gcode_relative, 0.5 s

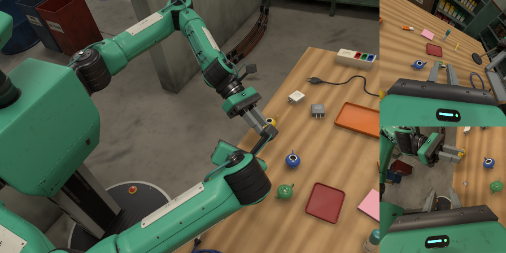R 610 171 227, -46 64 -62, 86 14 -49, 34. L 635 304 173, 80 -39 -46, -24 -91 34, 21. Camera 840 -212 829, -46 50 -73, 85 48 -20

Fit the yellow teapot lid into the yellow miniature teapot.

T1 G91 G1 X15.9 Y12.4 Z0.1 A0.1 B11.7 C-17.6 S34.0
T2 G91 G1 X0.0 Y0.0 Z0.0 A0.0 B0.0 C0.0 S15.2
